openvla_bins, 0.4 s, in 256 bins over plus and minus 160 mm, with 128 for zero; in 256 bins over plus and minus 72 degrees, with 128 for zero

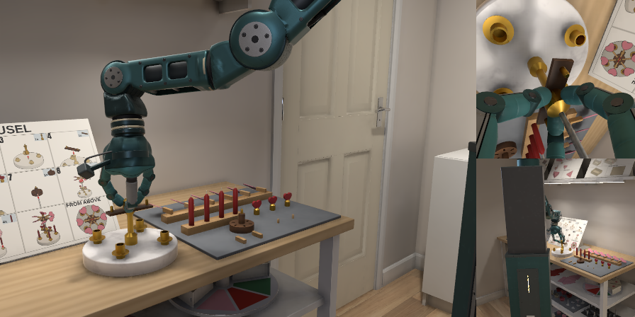R -221 88 838, -16 81 56, -34 -58 74, 18, tips 0 -14 150, 13 8 151, -20 11 153. Base. Camera 1162, 0 -98 -18

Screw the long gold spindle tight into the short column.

128 128 128 128 129 128 14 128 123 132 133 133 135 124 130 134 128 128 128
